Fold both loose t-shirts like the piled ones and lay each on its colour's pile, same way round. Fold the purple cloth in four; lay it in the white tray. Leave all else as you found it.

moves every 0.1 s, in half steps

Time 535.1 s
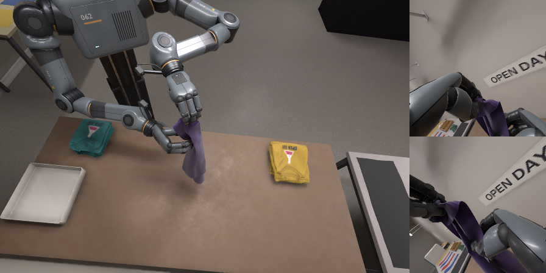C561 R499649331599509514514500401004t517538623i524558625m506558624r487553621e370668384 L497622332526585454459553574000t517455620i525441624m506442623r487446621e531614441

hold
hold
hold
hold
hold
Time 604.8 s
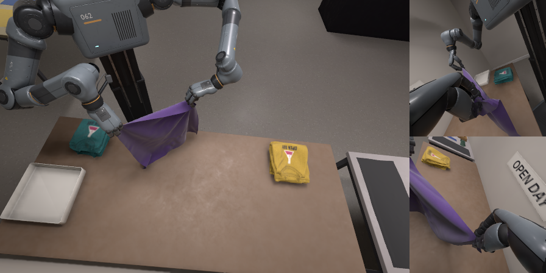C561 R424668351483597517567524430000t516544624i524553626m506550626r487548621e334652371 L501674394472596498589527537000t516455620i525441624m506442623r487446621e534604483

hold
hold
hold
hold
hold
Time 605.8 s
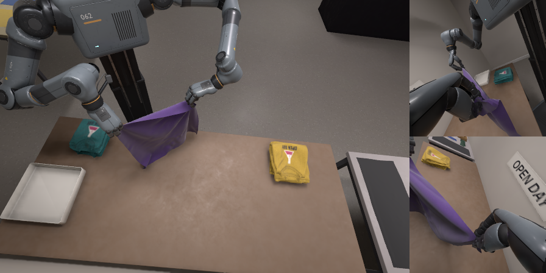C561 R424668351483597517567524430000t516544624i524553626m506550626r487548621e334652371 L501674394472596498589527537000t516455620i525441624m506442623r487446621e534604483

hold
hold
hold
hold
hold
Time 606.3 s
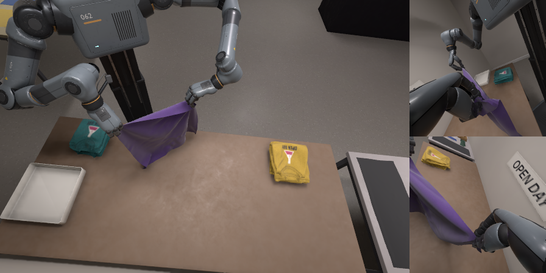C561 R424668351483597517567524430000t516544624i524553626m506550626r487548621e334652371 L501674394472596498589527537000t516455620i525441624m506442623r487446621e534604483

hold
hold
hold
hold
hold
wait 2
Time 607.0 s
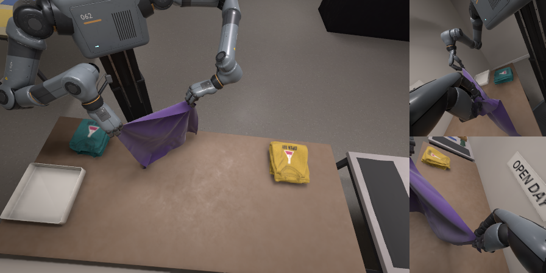C561 R424668351483597517567524430000t516544624i524553626m506550626r487548621e334652371 L501674394472596498589527537000t516455620i525441624m506442623r487446621e534604483

R502484498500496500500e516512502 L500498500
R506466497500492498500e532520500 L498496500
R513452493498488498500e536510486 L498494500
R517450490498486498500 L498494500
R518458486498484498500
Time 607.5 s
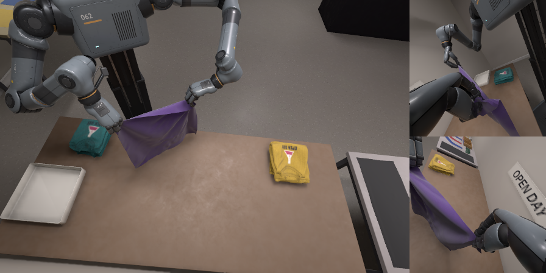C561 R427658349483598515574522436000t516544624i524553626m506550626r487548621e341654369 L501673394472596498589527537000t516455620i525441624m506442623r487446621e534604483

R516472484498484498500 L498500498
R514492480498492498500 L499504492
R515508476498502498500 L504512486498498500500
R513528473500508500500 L511526477496496498500
R513540471500512500500 L514536469496494498500
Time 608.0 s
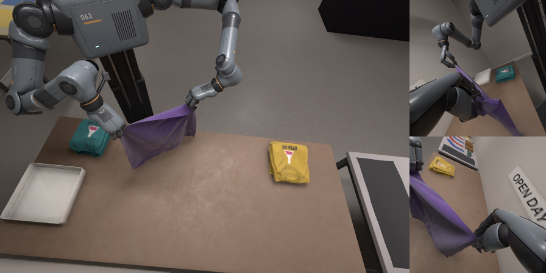C561 R431659342484598514575521437000t516544624i524553626m506550626r487548621e344652365 L502677390473596496588526538000t516455620i525441624m506442623r487446621e534607481

R514542469498512500500 L514538465496494498500
R514538467498510498500 L516536466496494498500
R514536469496510496500 L514534467496494498500
R512534469496510496500 L512534467496492498500
R512532469496510496500 L512532469496492498500
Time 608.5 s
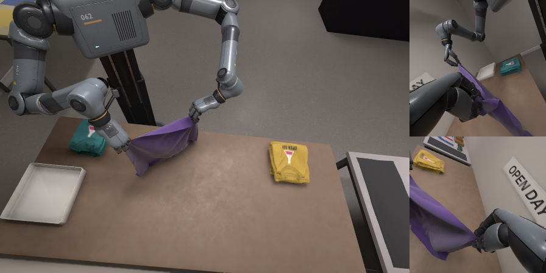C561 R435669334487598513568518430000t516544624i524553626m506550626r487548621e345654367 L506687381475596492586526543000t516455620i525441624m506442623r487446621e534616475

R514532467496510496500 L514532469496492498500
R514532467496510498500 L514532467496492498500
R514532469494508497500 L514532467496492498500
R513534471495508495500 L514532469496494498500e497518475
R511536471495506495500 L513534473496494498500
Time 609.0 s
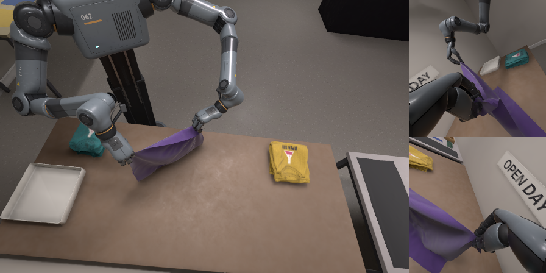C561 R439679325491599510563514424000t516544624i524553626m506550626r487548621e346655368 L510696372477597487584526547000t516455620i525441624m506442623r487446621e533623469

R511536473495504495500 L511534473496494496500
R511534473495504495500 L509534473498494496500
R511536473493504495500 L511534473498494496500
R511536473493504493500 L511536475496494498500
R511538475495504493500 L511536477496494496500
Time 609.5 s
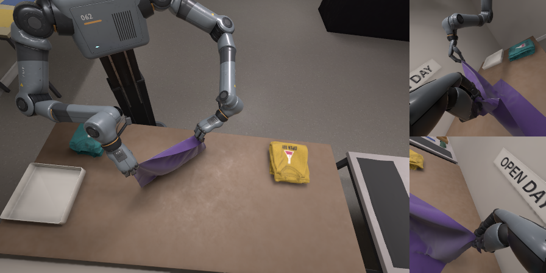C561 R442689317496600505561507421000t516543624i524553626m506550626r487548621e348657369 L513706365481597484582525551000t516455620i525441624m506442623r487446621e530629462

R511538475495504495500 L509536477498494496500
R511538475493504495500 L509534477498494496500
R511538477493504495500 L509536479496494498500
R508532483 L508530483496494498500
R506522487496502498500 L505520489
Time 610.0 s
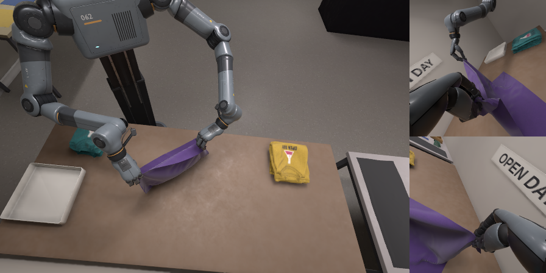C561 R445698312499600501559502419000t516544624i524553626m506550626r487548621e350659371 L515714360484597481581524554000t516455620i525441624m506442623r487446621e527635457

R503510492 L503510494
hold
L500500500500498498500
hold
L500498502500500500500
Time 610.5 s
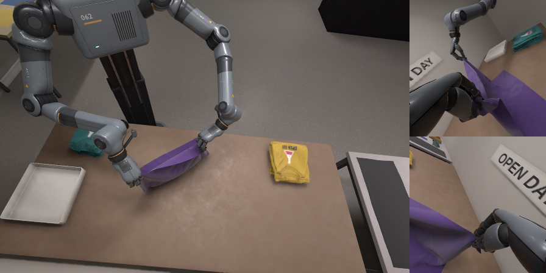C561 R445699311500600500558500419000t516544624i524553626m506550626r487548621e351659371 L516715359485597481580523555000t516455620i525441624m506442623r487446621e527636456

hold
hold
hold
hold
hold
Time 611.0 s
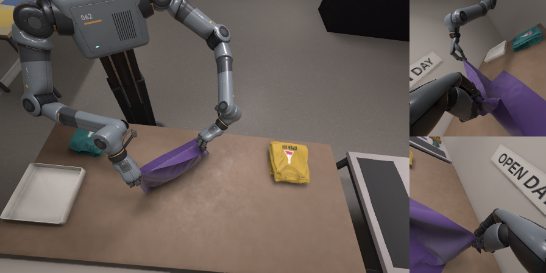C561 R445699311500600500558500419000t516544624i524553626m506550626r487548621e351659371 L516715359485597481580523555000t516455620i525441624m506442623r487446621e527636456

hold
R500498500e496504498 Le506498501
Re496510496 L500498500e508502503
Re498516496 Le507508505
Re498520496 Le507510507
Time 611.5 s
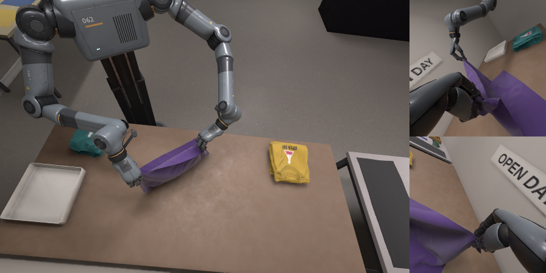C561 R445699311500600500558500419000t516544624i524553626m506550626r487548621e350661370 L516715359485597481580523555000t516455620i525441624m506442623r487446621e528636457

Re499524494 Le509514507
Re499526492 Le509516509
Re499528490 Le509518509
Re501530490 Le511518509
R500498500e501532490 Le509520509
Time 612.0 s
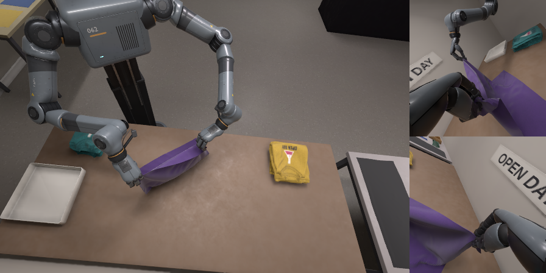C561 R445699311500600500558500419000t516544624i524553626m506550626r487548621e351668368 L516715359485597481580523555000t516455620i525441624m506442623r487446621e530640459

Re501532490 Le509520509
Re503532488 Le509520509
R500498502e503532488 L500498502e509520509
Re503532488 Le507520509
Re505532489 Le507520507
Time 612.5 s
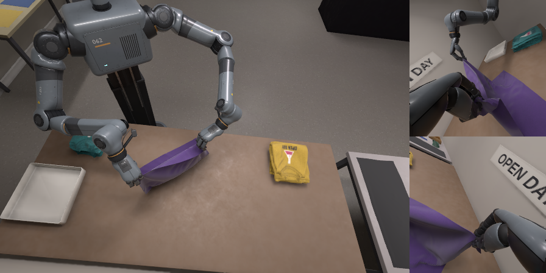C561 R445699311500600500558500419000t516544624i524553626m506550626r487548621e352677365 L515715359485597481580523555000t516455620i525441624m506442623r487446621e533646462

Re505532489 L500500500e505522507
R500500500e506530487 L500500500500502500500e505522507
Re506530487 Le505522505
Re508532487 Le505522507
R500500500e508532487 L500502502e505522507
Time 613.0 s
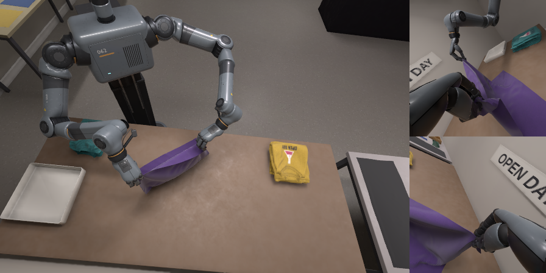C561 R445699311500600500558500419000t516544624i524553626m506550626r487548621e353685361 L516715359485597481580523555000t516455620i525441624m506442623r487446621e534652463

Re507528489 Le505520507
Re505522491 Le504516504
Re505516493 Le502512502
Re503514494 Le502512502
L498502500
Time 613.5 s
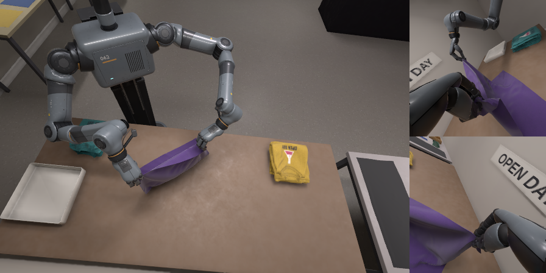C561 R445699311499600500558500419000t516544624i524553626m506550626r487548621e355691359 L516715359485597481580523555000t516455620i525441624m506442623r487446621e535656465

hold
R500500500
hold
hold
R500502500500500498500
hold
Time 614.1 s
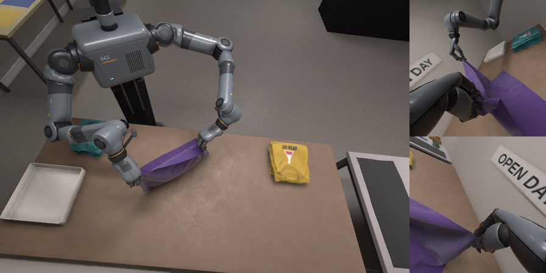C561 R445699311500600500558500419000t516544624i524553626m506550626r487548621e355691359 L516715359485597481580523555000t516455620i525441624m506442623r487446621e535656465

hold
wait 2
R500498500e502506496 L500498500e502504502
Re505512493 Le502508502
Re507516491 Le502512504
Re509518489 Le502516504
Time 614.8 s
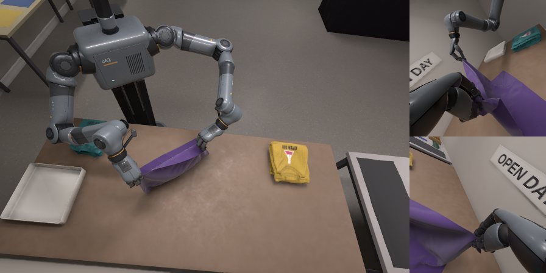C561 R445699311500600500558500419000t516544624i524553626m506550626r487548621e356693358 L515715359485597481580523555000t516455620i525441624m506442623r487446621e535658465

R500498502e509522489 Le502518504
Re512524487 Le502520504
Re512524487 L500500502e502522504
R500500500e512524487 Le502522504
Re511520489 Le502520502
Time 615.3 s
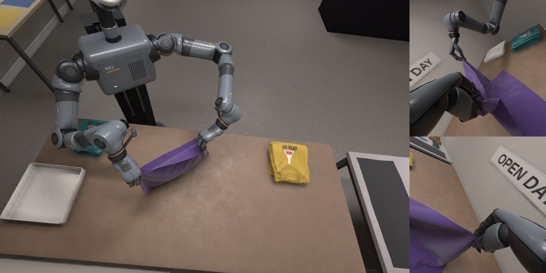C561 R445699311500600500558500419000t516544624i524553626m506550626r487548621e359700354 L516715359485597481580524555000t516455620i525441624m506442623r487446621e536663466

Re509516491 L500500500e502516500
R498500500 Le500512498
Re502506496 Le500506500
hold
hold
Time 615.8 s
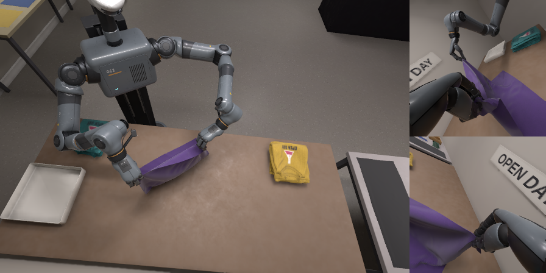C561 R445699311500600500558500419000t516544624i524553626m506550626r487548621e360702353 L516715359485597481580524555000t516455620i525441624m506442623r487446621e536666466

hold
L500502500500500498500
hold
R502506496 L502506496
R507514489498502500500 L505512489500498500500
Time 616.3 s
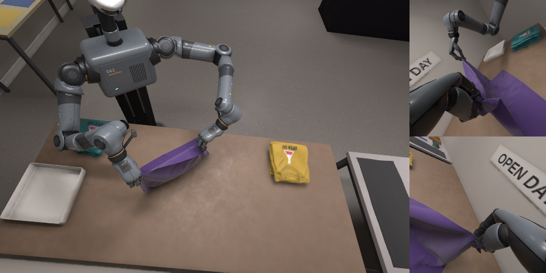C561 R445699311500600500558500419000t516544624i524553626m506550626r487548621e360702353 L516716359485597481580523555000t516455620i525441624m506442623r487446621e536666466

R514524480 L512524479498496498500
R519530472498500498500 L518532470498494496500
R520534470496500498500 L520538468498492496500
R520536470496500498500 L520538468498492496500
R520534470496500498500 L520538468496492496500
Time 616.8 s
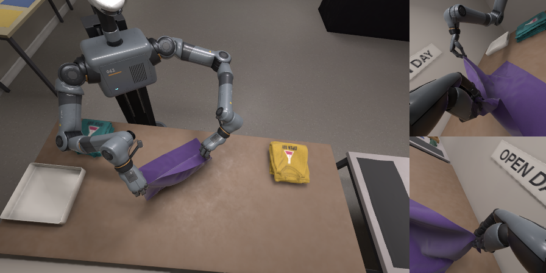C561 R450707303501600498558498419000t516544624i524553626m506550626r487548621e362703353 L520724352489597480578521559000t516455620i525441624m506442623r487446621e535671460

R522532470496500498500 L522536466496492496500
R521534472496500498500 L522538468498492496500
R519534472 L522536468499494494500
R519534472496502498500 L522536468497492494500
R519534472 L522536468495492495500
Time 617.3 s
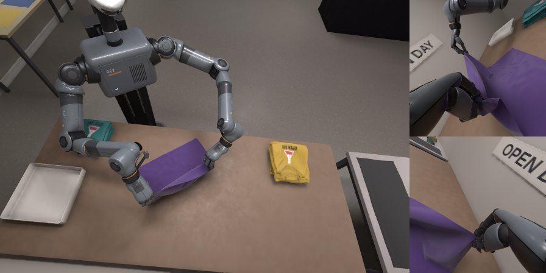C561 R456718295503600495557495418000t516544624i524553626m506550626r487548621e365704354 L527735342495597477574519564000t516455620i525441624m506442623r487446621e533677452

R521534474496500498500 L522536468495492495500
R521532474 L524536469495492495500e489514473
R519532474496500496500 L524536469495492495500e489512473
R519530476 L524536469493492495500
R518530480498500498500 L522538470495492495500
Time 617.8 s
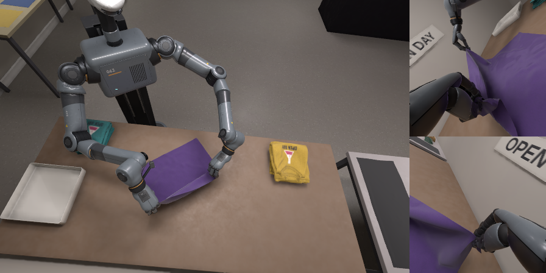C561 R462726288505600493558492419000t516543624i524553626m506550626r487548621e369704354 L534745333501596471571520568000t516455620i525441624m506442623r487446621e530682444

R516526480496500498500 L522538468496492496500
R516524482 L522538468496492496500
R514522482 L522538470496492496500
R512518485 L519534476496494496500
R509514491498500498500 L514526482498496496500
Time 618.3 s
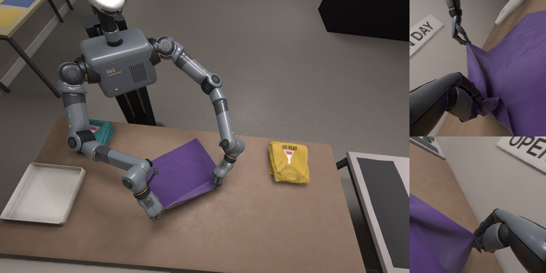C561 R466732283506600492557490419000t516543624i524553626m506550626r487548621e374704354 L539755326506595469567519572000t516455620i525441624m506442623r487446621e523687435

R504506496 L507514489
L502504496498498498500
hold
R500500500
R500500500
hold
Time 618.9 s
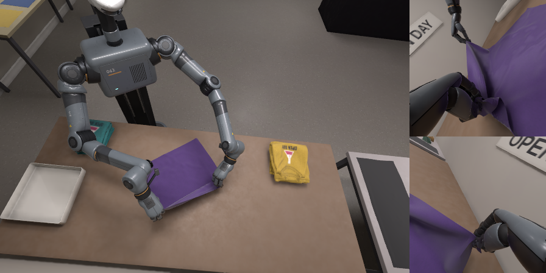C561 R466733283506599491557489419000t516543624i524553626m506550626r487548621e374704354 L540756325507595468567519572000t516455620i525441624m506442623r487446621e522688433

hold
hold
R502504496498500500500 L504502500
R507510493 L508506497500498502500
R511516489496502498500 L511510493498496504500
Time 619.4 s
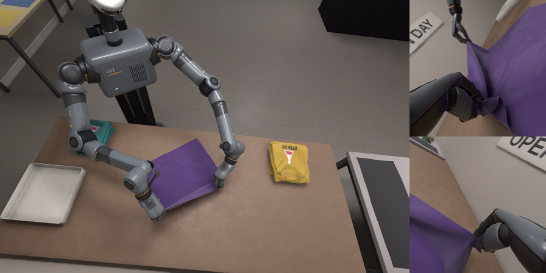C561 R467734282506599490557489419000t516543624i524553626m506550626r487548621e375704354 L541757324507595468566520573000t516455620i525441624m506442623r487446621e521688431

R512518485495502495500 L513514491498496504500
R510520485 L509516491498496502500
R508518485496502498500 L505516489496494502500
R504516486495502495500 L501516488496494502500
R500516486495500495500 L497516490498494504500
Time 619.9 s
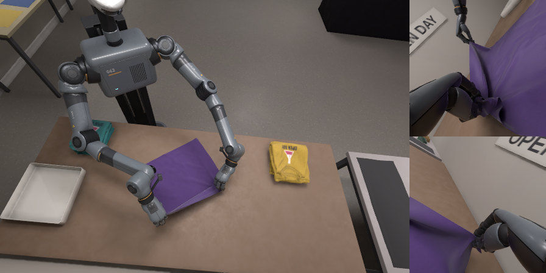C561 R469739277510599486556483419000t516543624i524553626m506550626r487548621e378705355 L543761321506594466562524575000t516455620i525442624m506442623r487446621e517690426

R498516484494500497500 L493514489497492506500
R498514482494500497500 L485516488497490506500
R496512483495500495500 L481514488497490508500
R495508487 L481514488497490508500
R495506491496500498500 L483510490497492506500
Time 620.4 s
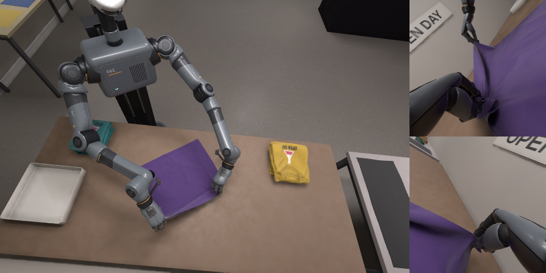C561 R469743273512598482555479419000t516543624i524553626m506550626r487548621e378705355 L539765318503593464554529579000t516455620i525442624m506442623r487446621e514692424

R498502496 L487508494498494504500
L492504497500496502500
R500498500 L500500500
hold
hold
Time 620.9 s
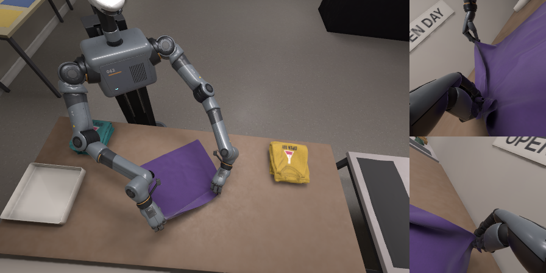C561 R469743273512597481555478420000t516543624i524553626m506550626r487548621e378705356 L537766317503593464552530580000t516455620i525442624m506442623r487446621e514693425

hold
hold
L502500498498498500500t503484493i499514495m500506498
L504500496498496502500t503485493i499513495
L507500493498492504500t502491497i499510497m500504499r500499500
L509498491498490504500t501503501i500503499m500500499r500495500
